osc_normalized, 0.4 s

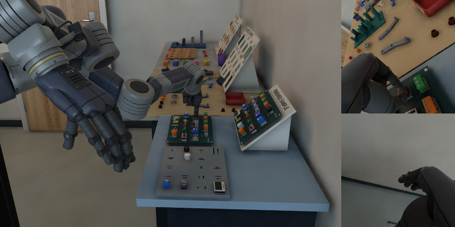R 369 -293 1098, 0 0 -100, 94 -34 0, 96, tips 15 -12 123, 21 106 124, 4 106 125, -13 107 122, -28 104 102. L 493 516 836, 0 8 -100, 6 -99 -8, 0, tips 15 -37 124, 16 -59 125, 6 -45 62, -10 -43 56, -22 -42 51. Base. Camera 546 -759 1355, -11 92 -38, 99 11 -3

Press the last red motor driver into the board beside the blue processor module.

[0.004, 0.006, 0.000, 0.000, 0.000, 0.000, -1.00, 0.000, 0.000, 0.000, 0.000, 0.000, 0.000, 0.000, 0.000, 0.000, 0.000, 0.000, 0.000, 0.000, 0.000, 0.000, 0.006, 0.008, 0.062, 0.000, 0.000, 0.000, 0.93, -0.015, 0.128, 0.039, -0.025, -0.143, 0.047, 0.000, 0.000, 0.000, 0.000, 0.000, 0.000, 0.000, 0.000, 0.000, 0.000, 0.000, 0.000]
